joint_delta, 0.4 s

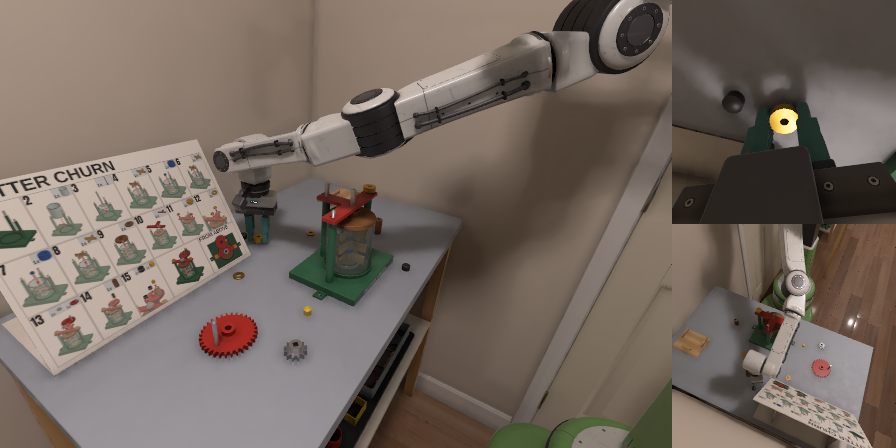R joints -40 65 87 36 -72 -72 61, 921 167 24, 0 0 -100, -86 -51 0, 27. Torso joints 580. Base. Camera 359 724 472, 45 -76 -46, -84 -53 6

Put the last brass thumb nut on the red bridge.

R412553525680491427355473 B500500500
